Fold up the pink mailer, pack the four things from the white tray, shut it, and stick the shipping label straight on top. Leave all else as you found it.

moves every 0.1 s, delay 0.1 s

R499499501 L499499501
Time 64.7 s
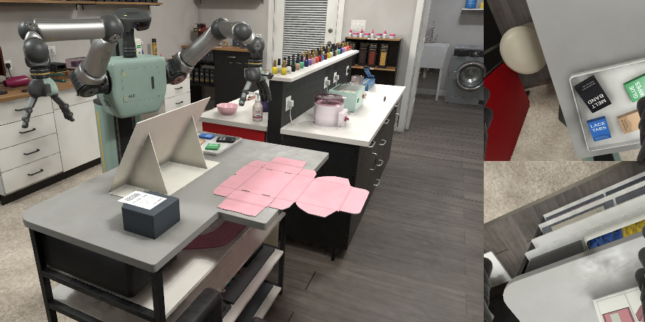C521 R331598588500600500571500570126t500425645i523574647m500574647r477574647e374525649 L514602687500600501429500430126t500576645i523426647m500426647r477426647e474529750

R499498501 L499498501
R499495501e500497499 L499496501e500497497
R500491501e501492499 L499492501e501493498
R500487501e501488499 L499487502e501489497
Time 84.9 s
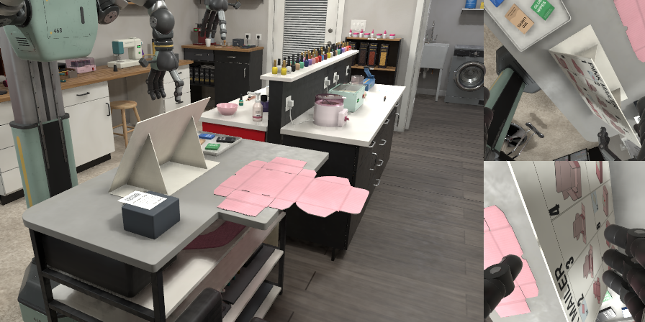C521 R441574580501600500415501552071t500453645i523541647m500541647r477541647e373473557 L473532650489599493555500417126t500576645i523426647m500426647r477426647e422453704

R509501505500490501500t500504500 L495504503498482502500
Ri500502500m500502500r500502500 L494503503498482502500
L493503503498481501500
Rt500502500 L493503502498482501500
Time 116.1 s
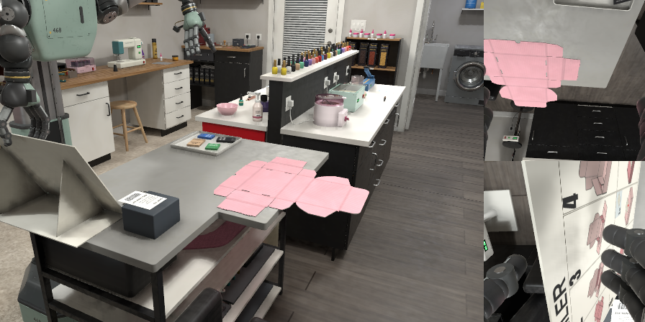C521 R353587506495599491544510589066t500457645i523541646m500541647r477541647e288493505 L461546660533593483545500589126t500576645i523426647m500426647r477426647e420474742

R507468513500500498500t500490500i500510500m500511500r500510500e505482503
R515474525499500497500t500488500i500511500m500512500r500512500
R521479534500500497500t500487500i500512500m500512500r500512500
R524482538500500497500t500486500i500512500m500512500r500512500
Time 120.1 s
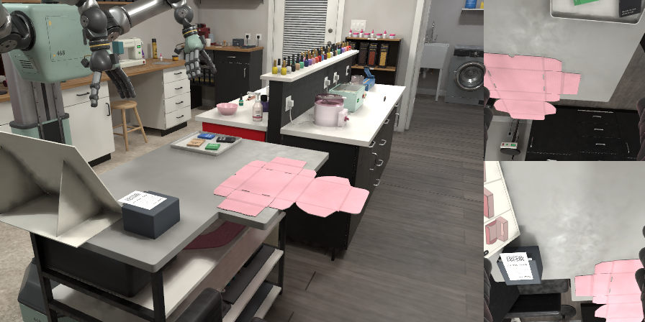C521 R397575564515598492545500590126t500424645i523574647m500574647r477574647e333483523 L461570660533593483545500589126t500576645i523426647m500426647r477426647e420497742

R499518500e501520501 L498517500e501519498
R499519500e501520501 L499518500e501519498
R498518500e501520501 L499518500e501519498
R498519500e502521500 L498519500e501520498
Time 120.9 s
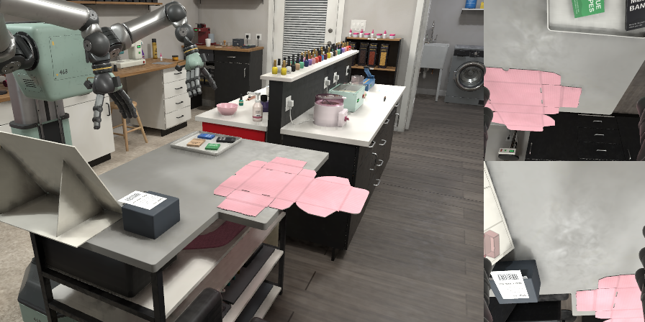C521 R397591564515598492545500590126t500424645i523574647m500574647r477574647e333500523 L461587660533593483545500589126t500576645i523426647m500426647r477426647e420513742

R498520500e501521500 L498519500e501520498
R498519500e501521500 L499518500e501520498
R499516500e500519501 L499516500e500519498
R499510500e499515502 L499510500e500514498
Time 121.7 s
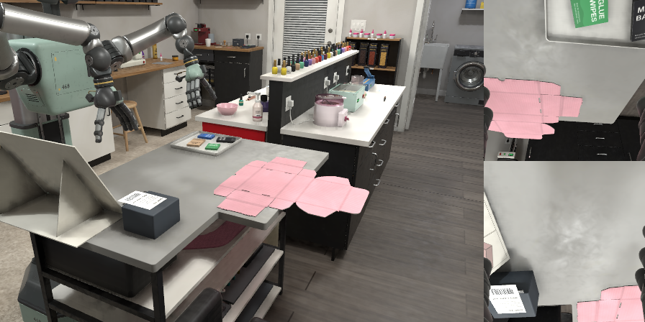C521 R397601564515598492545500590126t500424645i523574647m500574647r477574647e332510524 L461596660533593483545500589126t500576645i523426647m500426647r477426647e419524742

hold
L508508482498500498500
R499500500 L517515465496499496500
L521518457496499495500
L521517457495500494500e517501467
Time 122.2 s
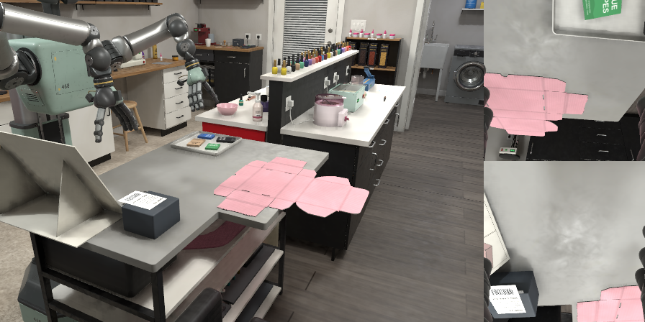C521 R397601564515598492545500590126t500424645i523574647m500574647r477574647e332510524 L468601648537590480544502590126t500576645i523426647m500426647r477426647e425524733

L521518457495500494500
L520517459494500494500
L520517458494500494500
L521517458495500494500
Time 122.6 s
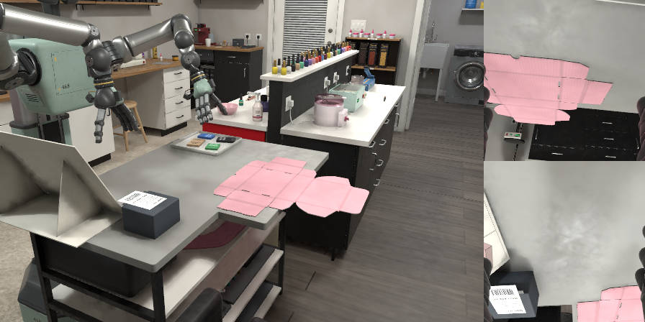C521 R397601564516598492545500590126t500424645i523574647m500574647r477574647e332510524 L477609630545586474544505590126t500576645i523426647m500426647r477426647e432527719

L521517457495499494500e512510463
L521517458494499494500
L521517458494500494500
L520518459495500494500
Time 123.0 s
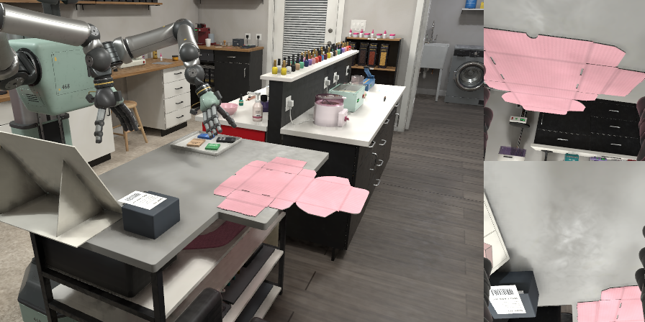C521 R397601564516598492545500590126t500424645i523574647m500574647r477574647e332510524 L487617611551580468544508590126t500576645i523426647m500426647r477426647e436532703

L520517458495500494500
L521517459494500494500e504519462
L521518463495500495500
L521519469496500496500
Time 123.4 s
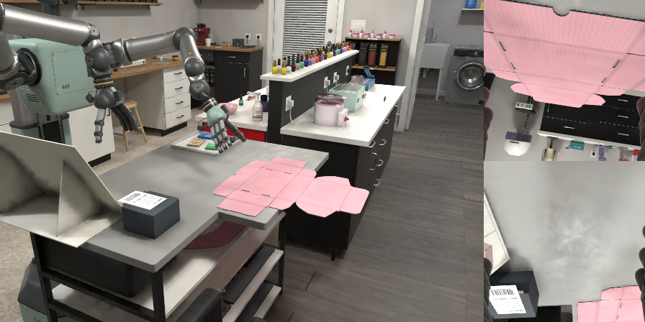C521 R397601564516598492545500590126t500424645i523574647m500574647r477574647e332510524 L495624596557574464544510589126t500576645i523426647m500426647r477426647e438540687

L520520478
L520522486499500498500
L520523490
L519523492
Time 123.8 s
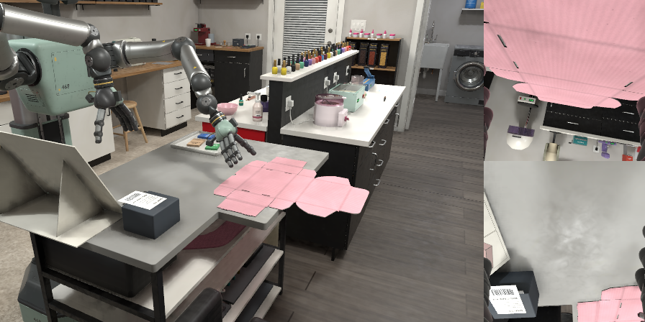C521 R397601564516598492545500590126t500424645i523574647m500574647r477574647e332510524 L504634586559571462544511589126t500576645i523426647m500426647r477426647e438550677

L512518495
L505515498
L501512500
L499511501e499507493
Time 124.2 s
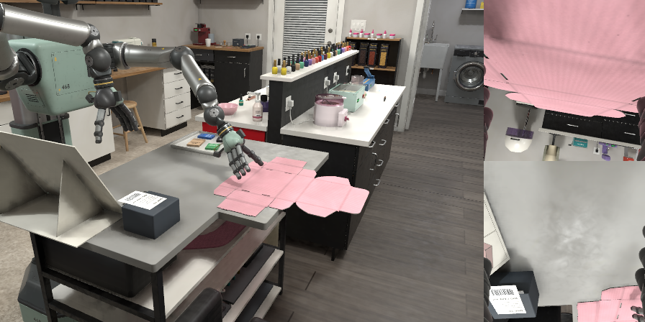C521 R397601563516598492545500590126t500424645i523574647m500574647r477574647e332510524 L509642584559571462544511589126t500576645i523426647m500426647r477426647e437556673

L499506501
hold
hold
hold
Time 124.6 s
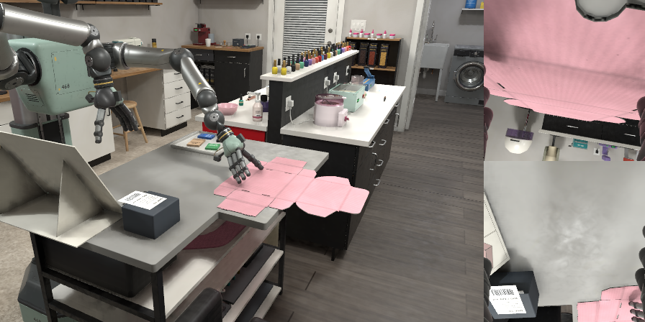C521 R397601564516598492545500590126t500424645i523574647m500574647r477574647e332510523 L509645584559571462544511589126t500576645i523426647m500426647r477426647e437556672

hold
hold
L500499502
L501499502
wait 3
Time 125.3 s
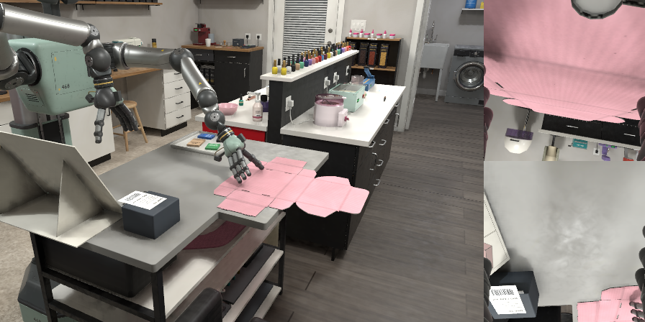C521 R397601564516598492545500590126t500424645i523574647m500574647r477574647e332510523 L509645584559571462544511589126t500576645i523426647m500426647r477426647e437556673

L499501501
L499503501
L499503501
hold
hold
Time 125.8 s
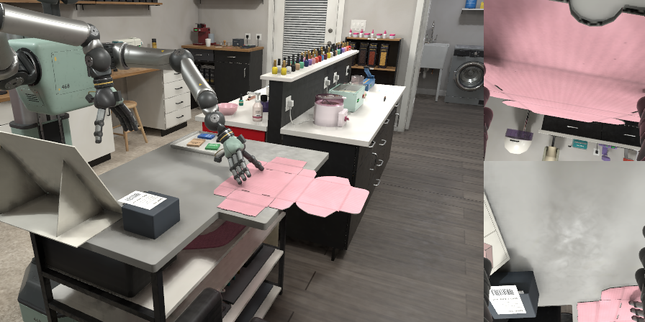C521 R397601564516598492545500590126t500424645i523574647m500574647r477574647e332510523 L509646584559571462544511589126t500576645i523426647m500426647r477426647e437557672

hold
L499501501
L499504501
hold
hold
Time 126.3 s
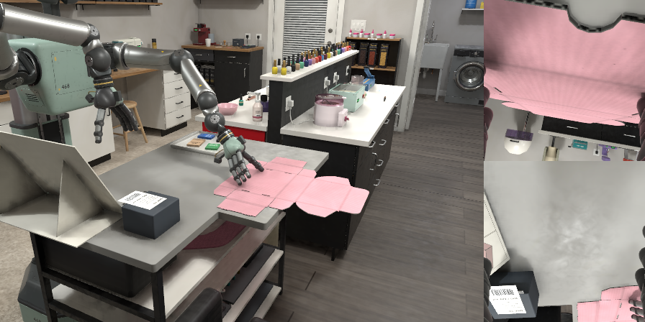C521 R397601564516598492545500590126t500424645i523574647m500574647r477574647e332510523 L509647584559571462544511589126t500576645i523426647m500426647r477426647e437558672

L499503501
L499506501
hold
hold
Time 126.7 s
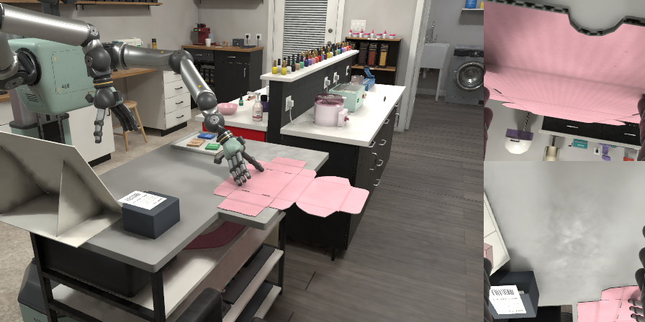C521 R397601564516598492545500590126t500424645i523574647m500574647r477574647e332510523 L509647584560571463544510589126t500577645i523426647m500426647r477426647e436558671

hold
L490505504499501502500t500498501
L481505505500503503500
L476505506500504503500
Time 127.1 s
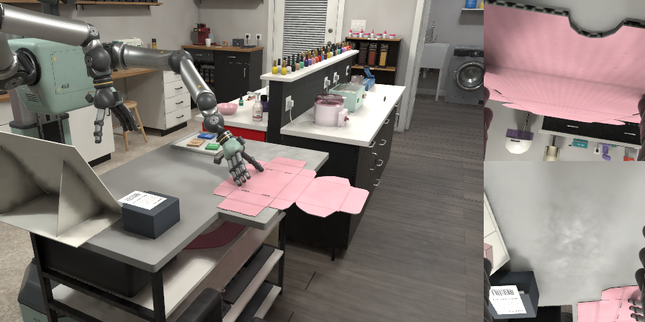C521 R397601563516598492545500590126t500424645i523574647m500574647r477574647e332510523 L507647585559571462545510589126t500577644i523425646m500426647r477426647e437557674

L476505506500504503500
L476505505500504503500t500497501
L475505505501504503500i500502501e502495507
L476505506501504503500e502494506
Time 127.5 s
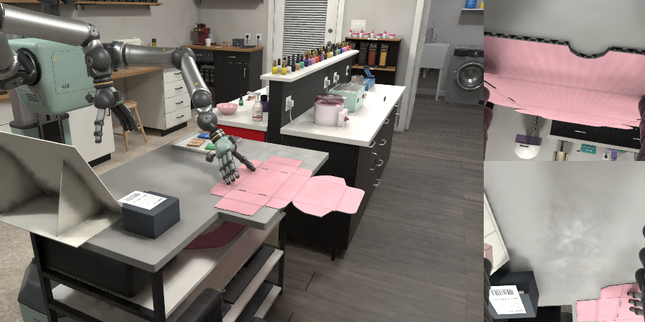C521 R397601564516598492545500590126t500424645i523574647m500574647r477574647e332510523 L498647587555573459550510586126t500577644i523425646m500426647r477426647e438554679

L476505506501504504500i500503501
L476505506502504504500t500497501
L475505506502504504500t500496502
L476505506502504504500i500504502
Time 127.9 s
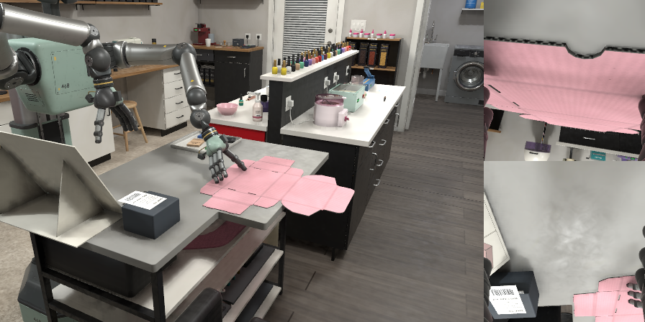C521 R397601564516598492545500590126t500424645i523574647m500574647r477574647e332510523 L488647589550576458555509583126t500577644i523425646m500426647r477426647e439551682

L477506506502503503500
L484506505501502502500t500495502
hold
Li500505502
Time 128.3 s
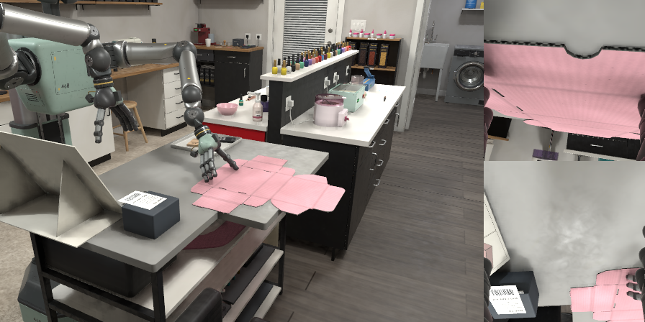C521 R397601564516598492545500590126t500424645i523574647m500574647r477574647e332510523 L482647590547577458558509581126t500576645i523425646m500426647r477426647e439550685

hold
L497504501
L498496500
L501489496499498501500t500495502i500506502
L509488488498495499500t500497501e497497486
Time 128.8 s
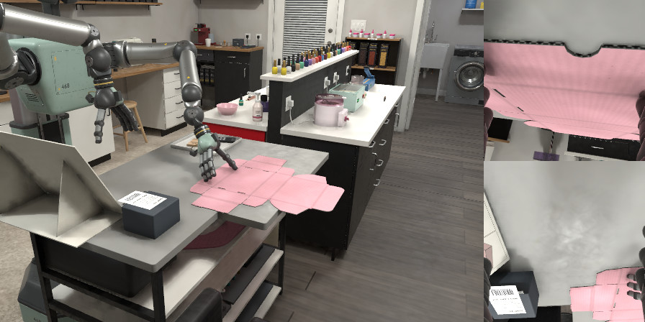C521 R397601564515599492545500590126t500424645i523574647m500574647r477574647e332510523 L483645589547578458556510582126t500573646i523429648m500426647r477426647e439549684

L515492480497493497500t500501499i500499499
L518496476497493496500t500503499i500497499
L518499476498493497500i500496499
L514501481498494497500i500497499
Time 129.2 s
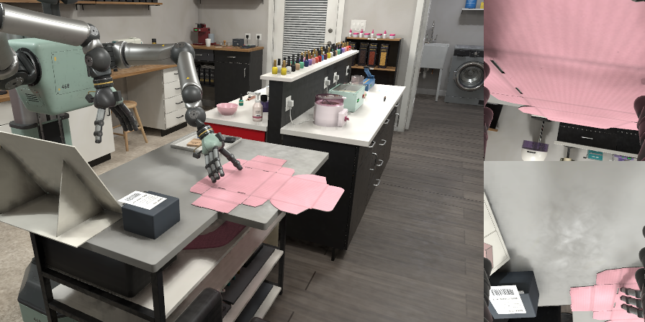C521 R397601563516598492545500590126t500424645i523574647m500574647r477574647e332510524 L491644578555574461548511587126t500575645i523427647m500426647r477426647e437552673

L509505487498495497500
L505509494
L501512498
L500507501
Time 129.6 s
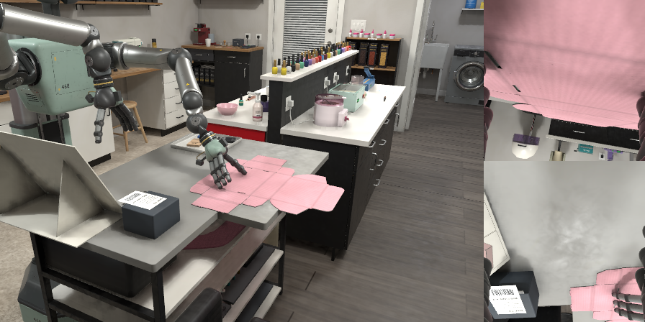C521 R397601564516598492545500590126t500424645i523574647m500574647r477574647e332510523 L493647576558572462545510589126t500576645i523426647m500426647r477426647e435557668

hold
L499505502
hold
L497505502i500501500
L488505502500501503500t500498501e501499500
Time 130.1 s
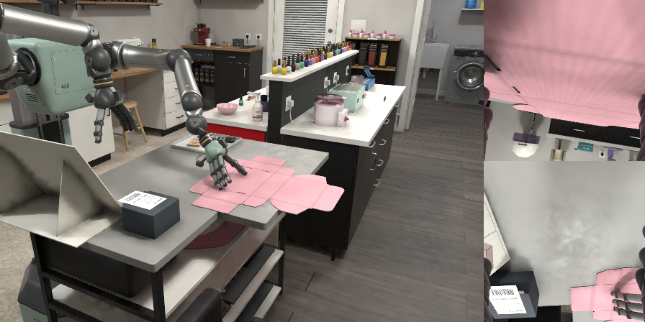C521 R397601564516598492545500590126t500424645i523574647m500574647r477574647e332510523 L493647576559572463545510589126t500577645i523426646m500426647r477426647e435557667

L477505503501501504500e501496500
L469505503501502505500t500497501
L468505503502502505500
L470505503502501505500t500496502i500501501
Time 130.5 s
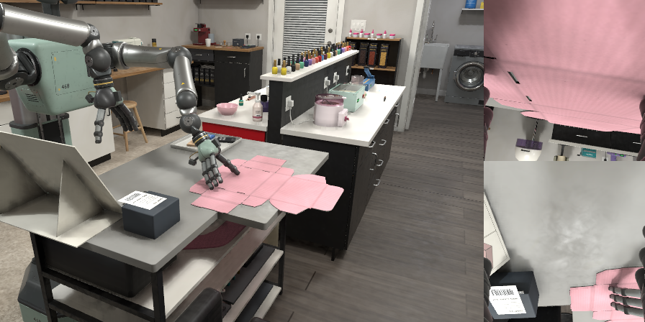C521 R397601564516598492545500590126t500424645i523574647m500574647r477574647e332510523 L482647576554576463547509588126t500578644i523426646m500426647r477426647e436554668

L470505502502501505500t500495502
L470505503502502505500
L469505502502502505500e499499499
L468505503502502506500e499496497
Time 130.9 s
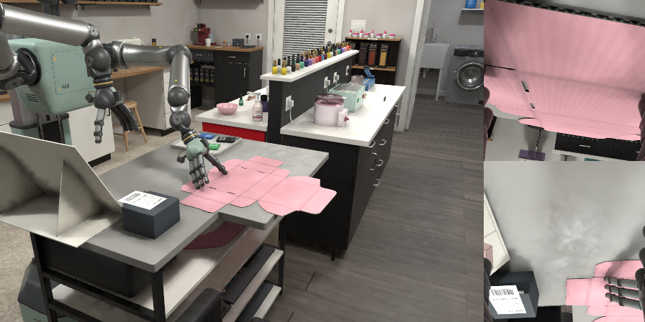C521 R397601564516598492545500590126t500424645i523574647m500574647r477574647e332510524 L470647577549580465548508587126t500577644i523426647m500426647r477426647e435552668

L469506502502502506500t500495502e499499497
L470506503502502505500
L470506503502502505500
L480506503
